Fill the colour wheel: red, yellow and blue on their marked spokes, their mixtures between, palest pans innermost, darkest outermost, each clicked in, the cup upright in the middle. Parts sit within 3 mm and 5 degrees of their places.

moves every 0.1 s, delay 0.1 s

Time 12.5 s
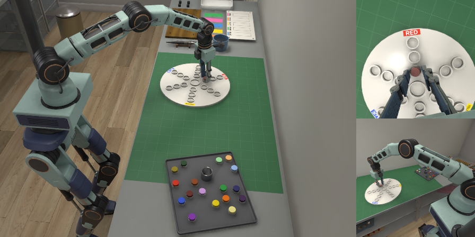C544 R537755591509599505548500412036e462652544

R500491499
R499482496500501500500
R496479483500503500500
R493480469500505499500
R490487456500506499500
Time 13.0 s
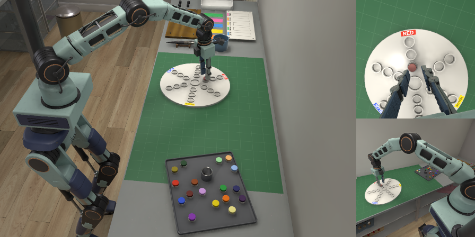C544 R536748586510599505545500411036e460645542

R488493449500507500500
R488498447500507500500
R488500446500507499500
R487500446500508499500
R487500446500508500500
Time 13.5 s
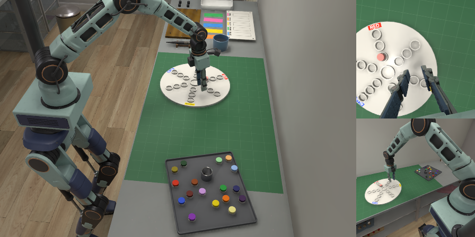C544 R529745558513599505533500406036e455626528

R488500447500507500500
R488500448499507500500
R488500447499508500500
R488500446500508500500
R488500446500507499500
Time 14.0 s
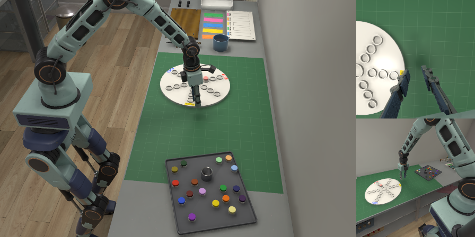C544 R522745529515599503519500402036e451616515

R488500447500507499500
R488500447500508500500
R489500447499508500500
R488501446499507499500
R487500447500507499500
